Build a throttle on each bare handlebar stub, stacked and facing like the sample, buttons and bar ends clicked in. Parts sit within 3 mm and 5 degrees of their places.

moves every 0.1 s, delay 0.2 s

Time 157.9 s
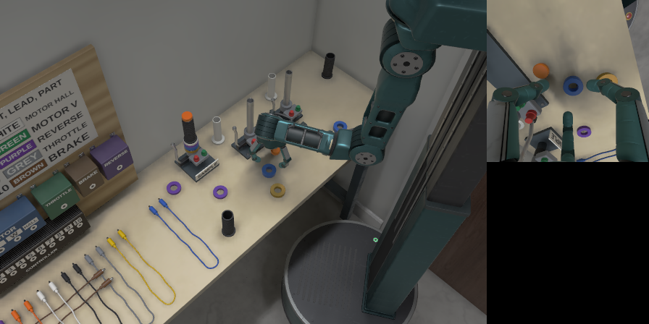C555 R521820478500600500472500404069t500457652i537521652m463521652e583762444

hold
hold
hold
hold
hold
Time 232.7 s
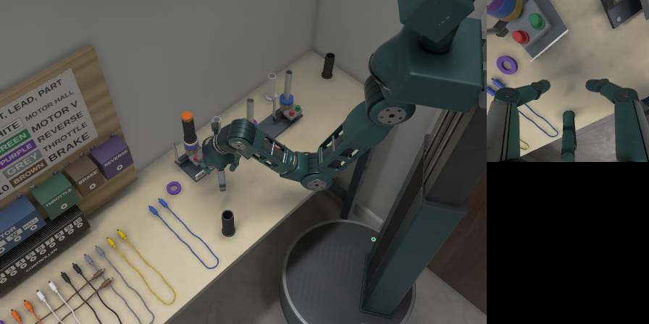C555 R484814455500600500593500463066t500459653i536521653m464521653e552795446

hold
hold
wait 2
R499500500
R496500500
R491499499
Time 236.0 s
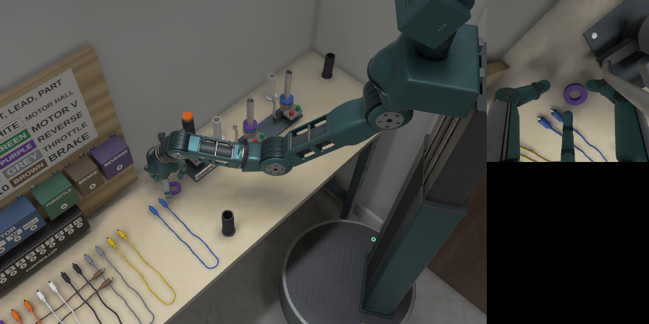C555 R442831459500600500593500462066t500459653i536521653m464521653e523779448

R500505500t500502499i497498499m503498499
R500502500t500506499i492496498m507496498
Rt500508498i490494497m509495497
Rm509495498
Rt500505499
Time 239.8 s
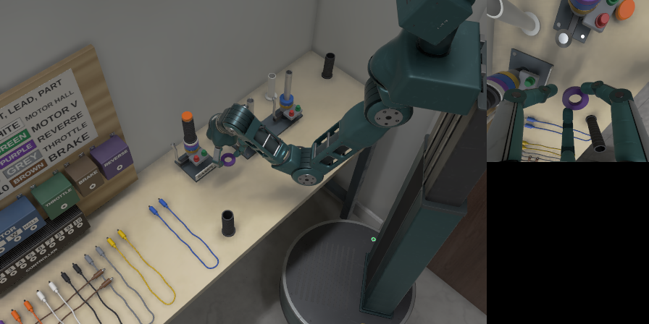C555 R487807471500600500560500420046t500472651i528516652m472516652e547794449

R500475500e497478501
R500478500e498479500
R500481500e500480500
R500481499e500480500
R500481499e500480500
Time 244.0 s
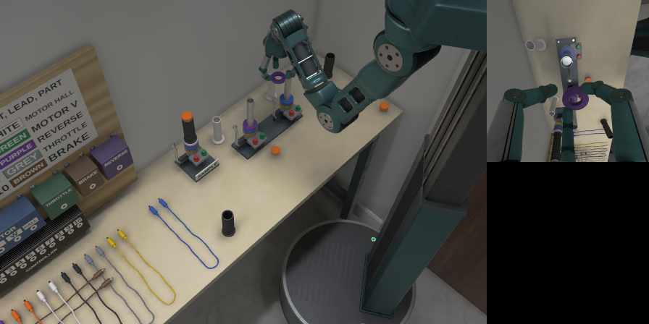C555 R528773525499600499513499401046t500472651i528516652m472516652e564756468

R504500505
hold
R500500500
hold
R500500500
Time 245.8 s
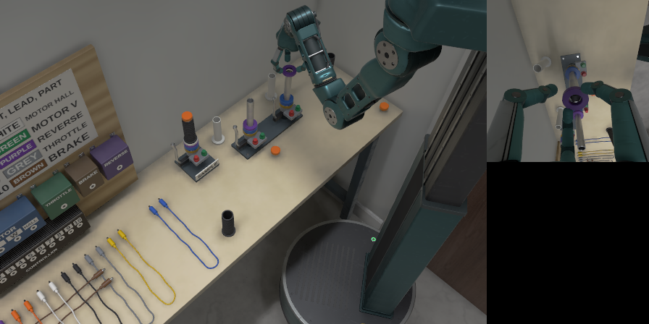C555 R536778535498600500510501401046t500472651i528516652m472516652e568756470

R502508500499500508500
R502509500499500511500
R502509500499500512500
R501510500497500510500
R500512500496499507500
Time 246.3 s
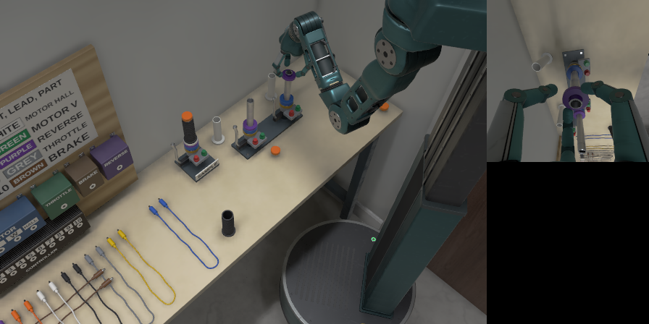C555 R536783535487599499510501401046t500472651i528516652m472516652e573758467

R499514501493498503500
R499515501491498499500
R498517502488498496500
R498518502487497494500
R497516502486497492500
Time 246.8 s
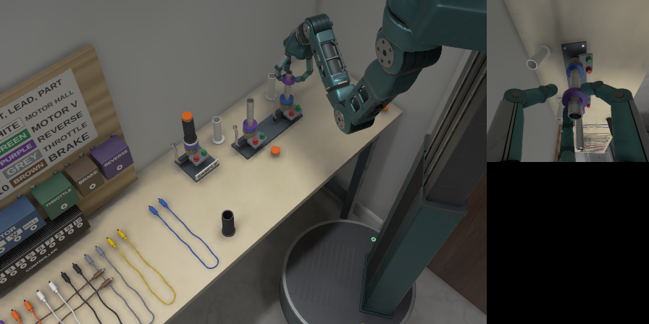C555 R537789535477597489512492401045t500472651i528516651m472516652e575758468

R498515501487498490500
R498514501488499489500
R498514501489499490500t500502500i492495498m508496498
R498513500491499492500m504498499
R499518499494500493500i493496499m504498500
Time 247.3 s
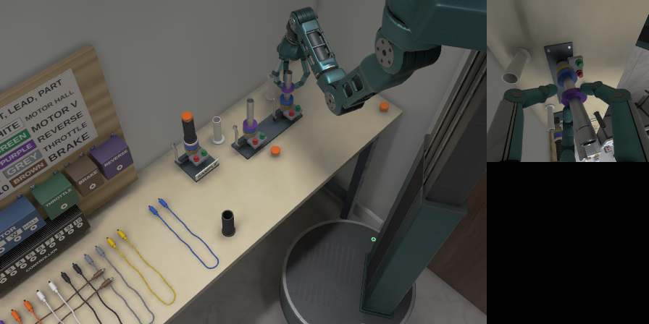C555 R536798535493593464513465407041t500472651i527515651m476514651e569752480

R499525499497500495500
R499524500500500497500
R499518499t500496502i499500501m500500501
R499514498
R499511498
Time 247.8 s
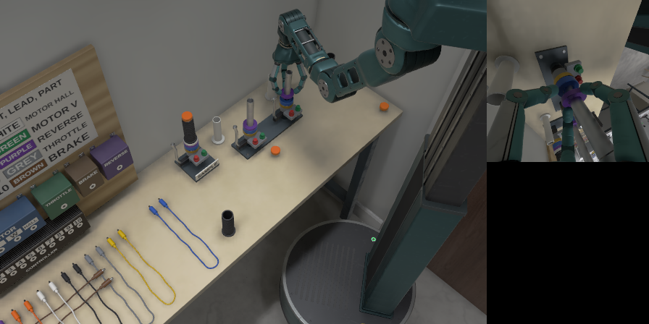C555 R536806535503589454509454412042t500474651i527516652m474515652e565748486

R499508499
Ri497498499
Ri496498499
Ri495497499m503498500
Rm504498500
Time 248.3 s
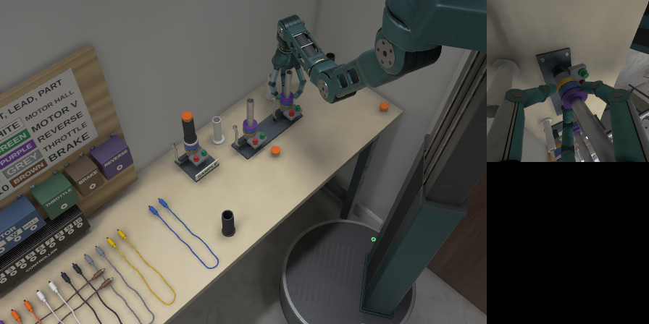C555 R536810535503589455509455411048t500470653i529517653m471517653e565748486

Rt500497500i497498499m502499500
Rt500491500i503501498m496502499
R500500500t500490500i505503498m494504499
Ri506503499m493504499
Rm496502500
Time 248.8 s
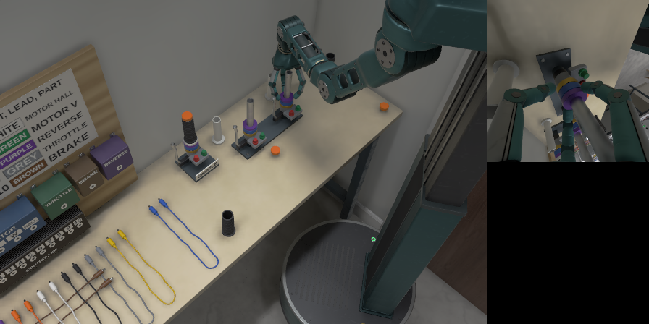C555 R536810535503589455509455411051t500467653i529517653m471517653e565748486

hold
hold
R500500500
hold
hold
R500498501
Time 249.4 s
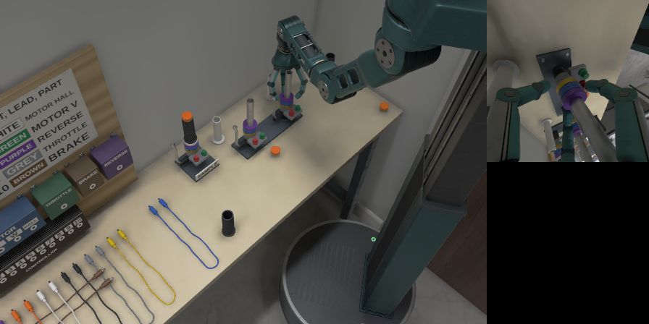C555 R536810535503589455509455411064t500460653i535520652m465520653e565749486

R500496502t500503500i498499501m503498500
R500490505t500506500i493496501m508496500
R498484509i492495501m505497500
R491480516502500501500t500506500i495497500m505497500
R484479520504500501500t500501499i498499499m502499499
R475482516506500502500t500505499i494497498m507496498
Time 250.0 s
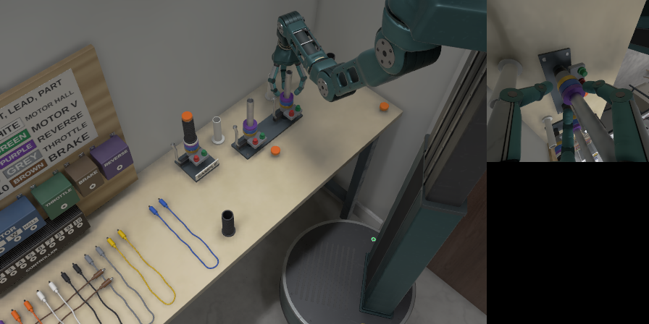C555 R536806537503589455509455411053t500465653i530517653m470517653e564747488

R468487509508500502500t500503500i499499500m502499500
R462491495510500503500t500502500i497498500m502499500
R458493483511501504500t500505499i494496498m506497498
R457497473512501503500t500500501i501501500m500500501
R456499467512500502500t500499501
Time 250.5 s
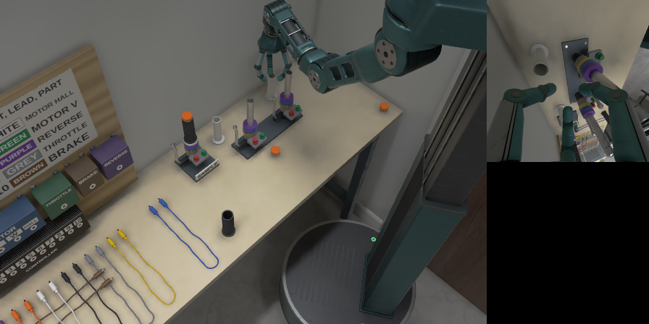C555 R521798543500594467511467406043t500470652i525515652m474515652e557744489

R457502463510500501500m497502501
R459505463509500500500t500499500
R460508462509500498500
R462509462509499498500
R466509465507499498500
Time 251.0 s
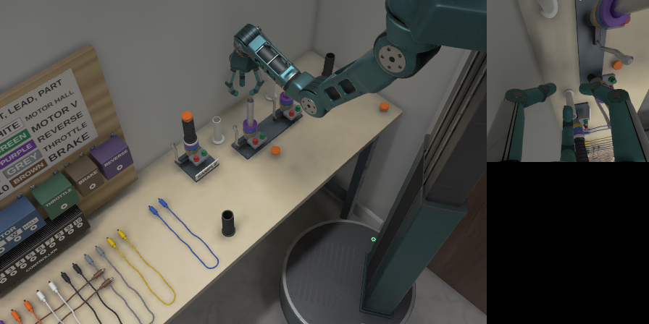C555 R498798526497599487511487401044t500470653i526515652m474515652e551749474

R471510470505500498500
R478509477503500499500
R485508484502500500500
R491505491
R496503496
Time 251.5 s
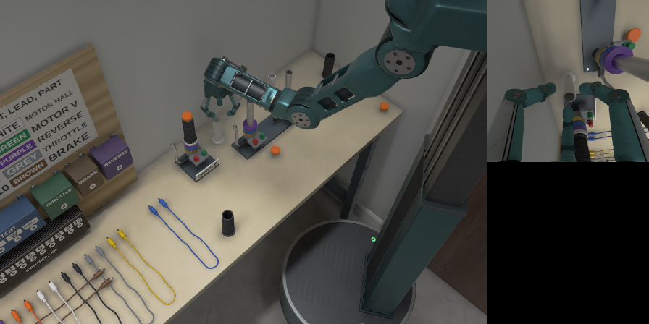C555 R481803510500600499511499401044t500470653i526515652m474515652e542748464

R499502499
hold
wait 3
R500501500
R500503499
R500509499
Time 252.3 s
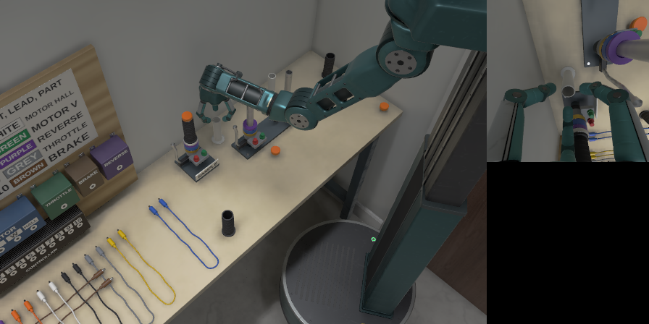C555 R479805507500600500511500401044t500470653i526515652m474515652e541748463

R500515500
R500519500
R500521500
R500520500
R500517500t500503499i498499500m502499500
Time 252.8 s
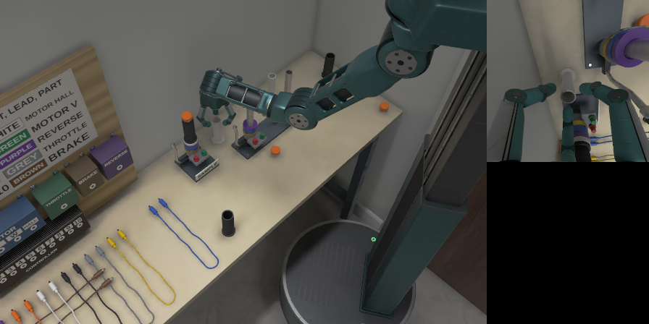C555 R479811507500600500511500401044t500470653i526515652m474515652e541747463

R500511500t500509499i493496500m507496500
R500506500t500512500i490494500m510494500
Rt500511500i490494500m510494500
Rt500501500i497498499m503498499
Rt500506497i491495496m509495496
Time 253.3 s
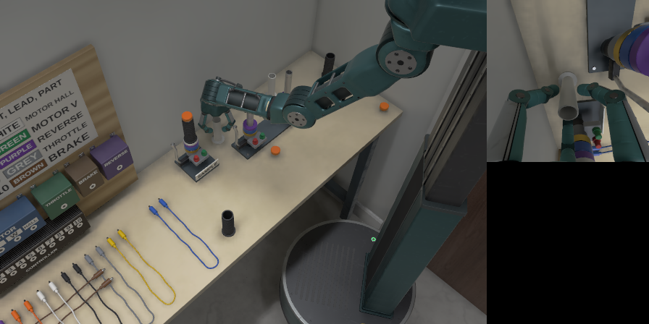C555 R479818507500600500511500401031t500477652i521512652m479512652e540747464

Rt500511494i485491491m515491491
Rt500514493i482490490m518490490
hold
hold
R500498500
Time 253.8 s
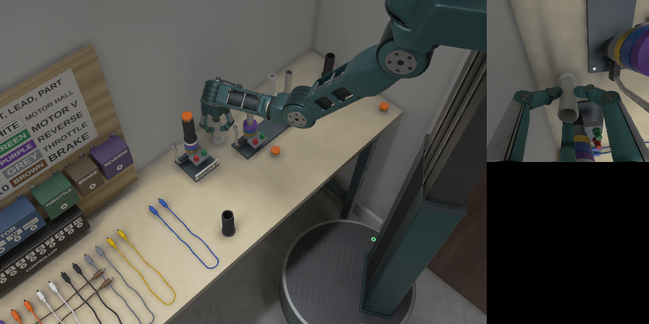C555 R479818507500600500511500401021t500481651i516509651m483510652e540747464

R500495500
R501488500
R502481499500499500500
R504471499500496500500
R506462498500493500500
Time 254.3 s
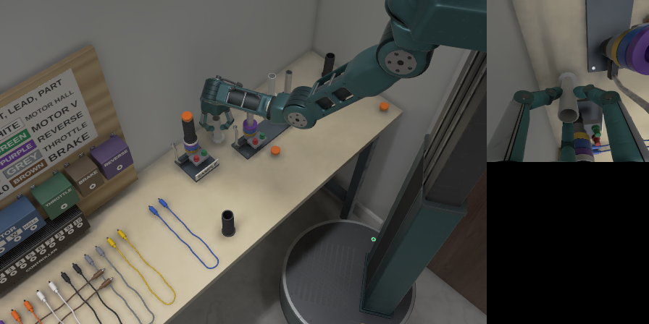C555 R479816507500600500511500401021t500482651i516509651m483510652e540747463

R509454498499491500500
R511450497499489499500
R513448497500488499500
R514447496500488500500
R515447496499488500500
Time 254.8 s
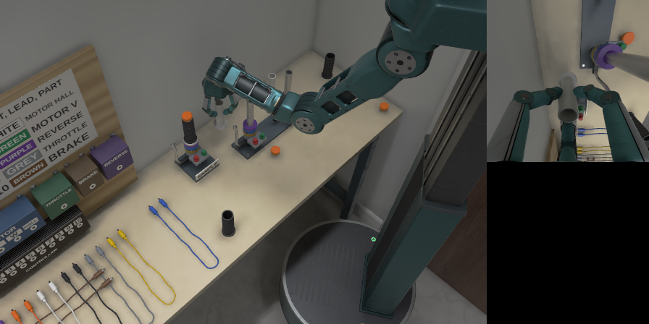C555 R483795506500600500524500403021t500482651i516509651m483510652e546751462

R516449497499488499500
R517454498500489499500
R518461498500491499500
R518472498499494499500
R515482498
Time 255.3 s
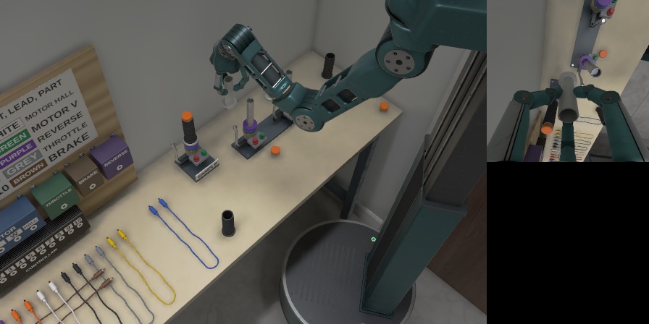C555 R491767504500600500545500411021t500482651i516509651m483510652e546750464

R510490499500499500500i484490491m517489490
R505495500
R502498500
Ri484490491m517489490
Ri484490491m517489490
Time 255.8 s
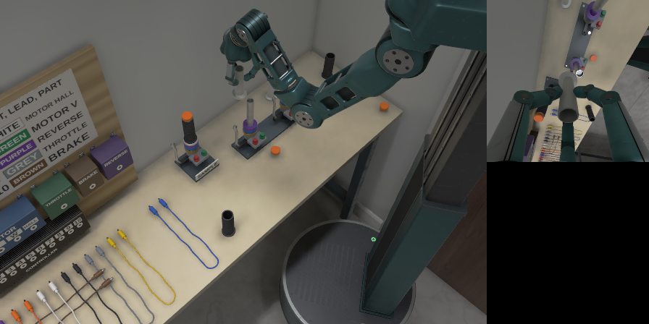C555 R498758503500600500550500413021t500482651i516509651m484510652e546749466

Ri484490491m517489490
Ri484490491m517489490
Ri484490491m517489490
Ri484490491m517489490
Ri484490491m517489490
Ri484490491m517488490
R502500500i484490491m517488490
R505501499i484490491m517488490
R511502498499500500500i484490491m516488490
R516504497i484490491m516488490
R516508497499500500500i484490491m516488490
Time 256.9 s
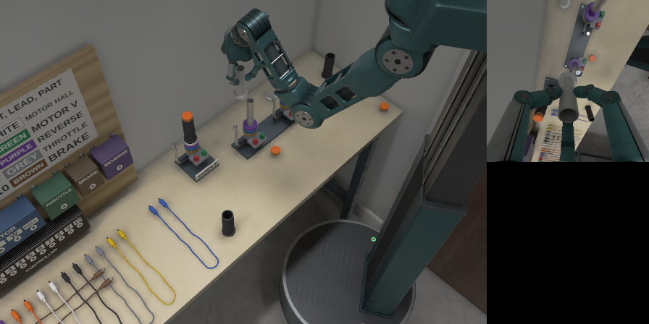C555 R499758503500600500550500413021t500482651i516509651m484509652e546750466

R513510498499500499500i484490491m516488490
R508511499i484490491m516488490
R502510499i484490491m516488490
R500510500i484490491m516488490
R499512500i484490491m516488490
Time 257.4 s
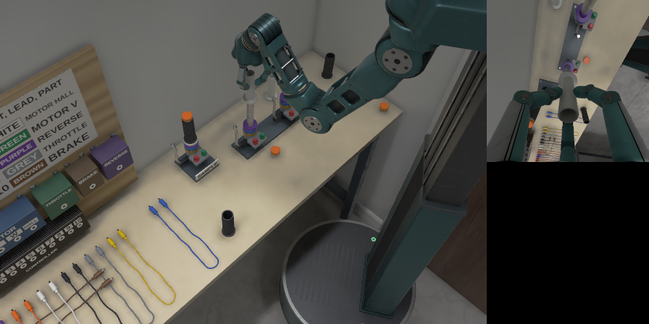C555 R506762502500600498550498413021t500482651i516509651m484509652e552753464

R500519500i484490491m516488490
R500525500i484490491m516488490
R501532500t500512495i484490491m516488490
R500537500i484490491m516488490
R500537500i485490491m516488490
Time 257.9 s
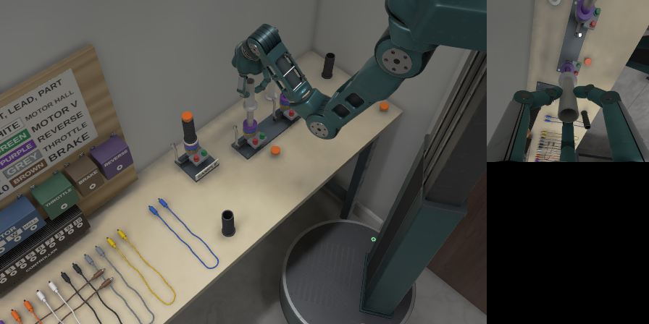C555 R506771502501600498550498413021t500482651i516509651m484509652e557756461

R500531500i485490491m516488490
R500523500i484490491m516488490
R500515500t500512494i485490491m516488490
R500509500i485490491m516488490
R500505500500500501500i485490491m516487490
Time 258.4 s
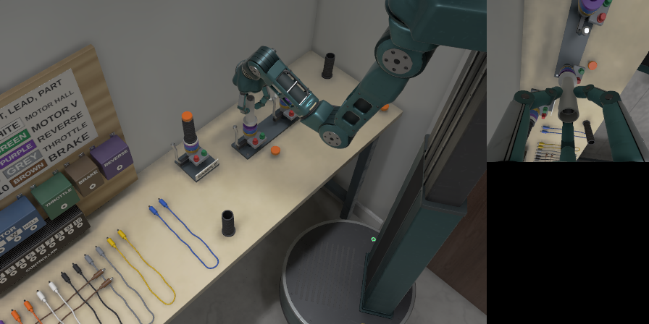C555 R506788502501600498550498413021t500482651i516509651m484509651e565759456

Ri485490491m516487490
Ri484489491m516487490
Ri485490492m516487490
Ri485490492m516487490
Rt500509496i488492494m512490493
R500501500t500503499i496497498m504497498
Rt500499500i501500500m499500500
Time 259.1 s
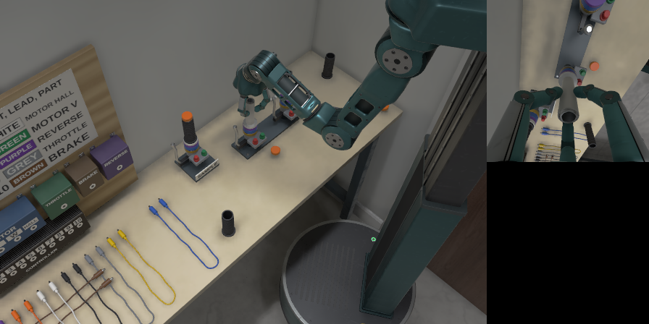C555 R506791502500600498550499413022t500481651i517510652m483510652e566759456

R500501500t500499500
Rt500498500i501501500m499501500
Rt500498500i502501500m498501500
R500500500t500494500i505503500m495503500
Rt500494500i505503500m495503500
Rt500495501
Rt500497501i502501501
R500498500i501501501m499501501
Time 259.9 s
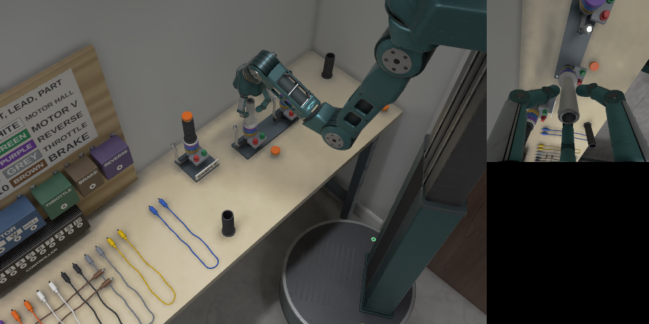C555 R506791502500600498550498413034t500475652i522513652m478513652e566759456

R500495500
R500489500
R500483500
R500478500
R500476499
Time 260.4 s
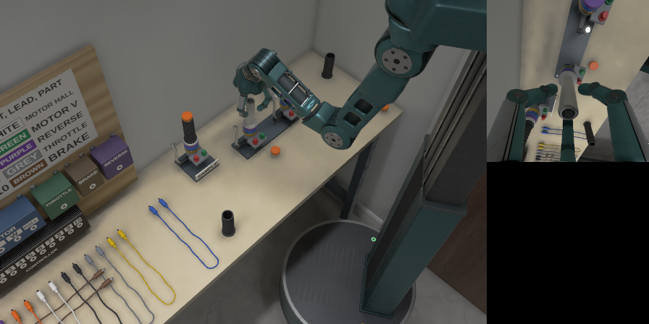C555 R506789502500600498550498413039t500472652i524514653m476514653e565759456

R499479497
R497484493
R494491483
R491495474
R489499464
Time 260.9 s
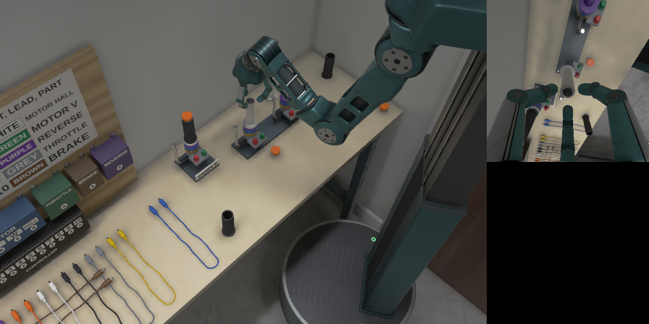C555 R505778500500600498550499413039t500472652i524514653m476514653e561757458

R487503457
R486508453
R488514451500501499500t500498500i502501500m498501500
R490519451t500494500i505503500m495503500
R492522452t500494500i505503500
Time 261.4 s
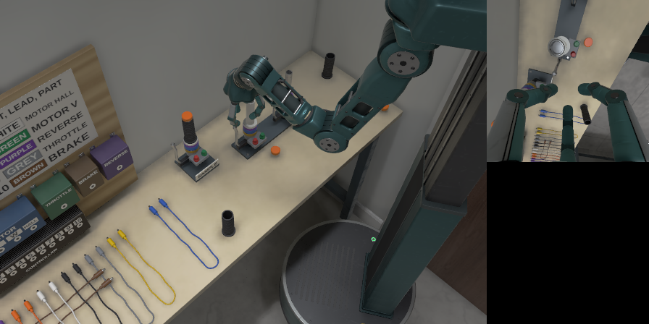C555 R499778481500600498550499413039t500472652i524514653m476514653e560758451

R493523453500500500500
R493523453
R493523453
R493523453
R493523453500501501500
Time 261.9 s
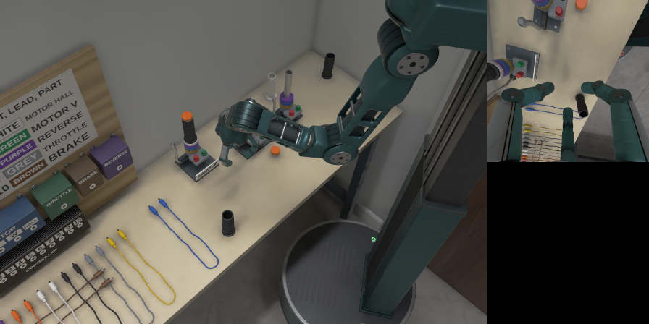C555 R495790455501600500549499413051t500466653i529517653m471517653e563759443

R493522454
R493520459
R494518465
R495514473
R497511481
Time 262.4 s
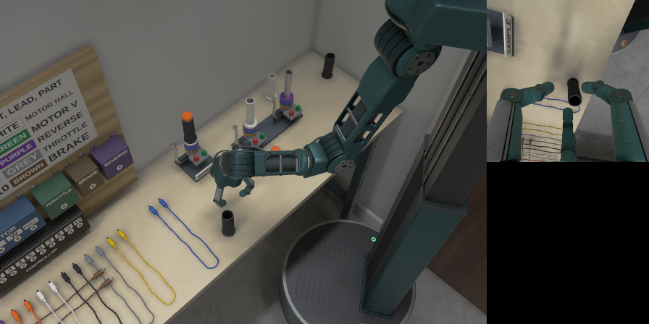C555 R491802430500600500548500412051t500466653i529517653m471517653e560758435

R499507489
R500504495
R500502499
hold
hold
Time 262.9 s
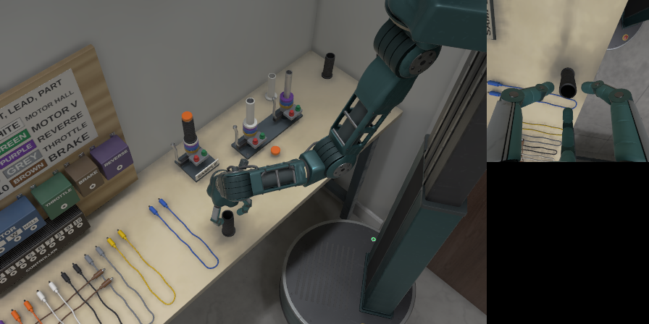C555 R489807421500600500548500412051t500466653i529517653m471517653e558757432

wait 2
R500501500
R500503500
R500508501
R500514501
R500518500
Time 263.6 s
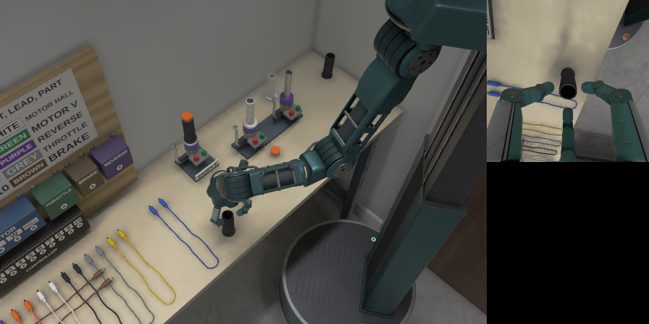C555 R489808421500600500548500412051t500466653i529517653m471517653e558757432

R500520500
R500519500
R500516500t500503500i497498500m503498500
R500510500500500500500t500509500i492496500m508495500
R500505500t500512500i489494500m511494500
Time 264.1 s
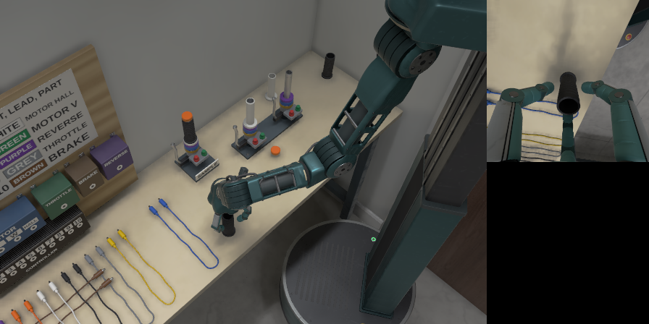C555 R489818421500600500548500412051t500466653i529517653m471517653e558757432

Rt500506500i495497500m505497500
Rt500505498i493496497m507496497
Rt500509496i487493494m513492494
Rt500515494i481489490m520489490
Rt500514494m519489490
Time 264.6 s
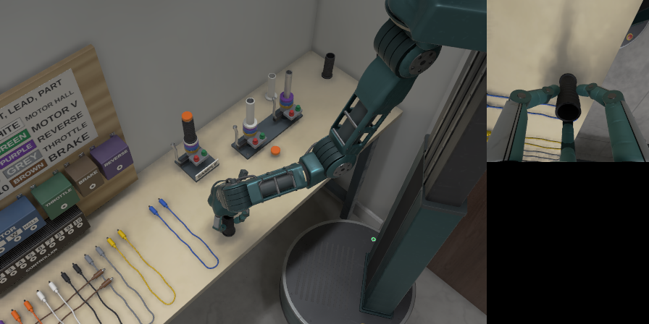C555 R489820421500600500548500412031t500477652i521512652m480512652e558757432

hold
Ri482489490
hold
hold
R500498500
R500496500
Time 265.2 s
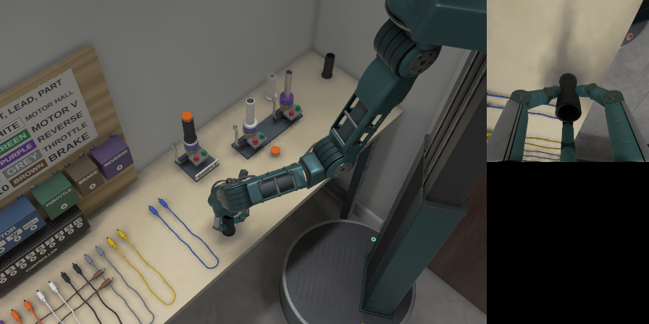C555 R489820421500600500548500412028t500478651i520511652m481511652e558757432

R500493501
R501490503
R502487508
R503484514
R504480522
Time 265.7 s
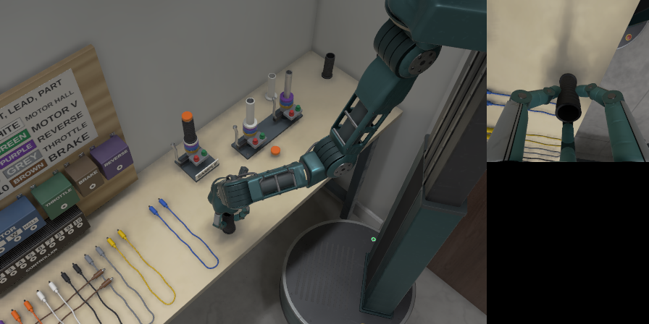C555 R489817422500600500548500413028t500478651i520511652m481511652e558757432

R505476529
R506471535
R508468538
R508467540
R508468540501499499500
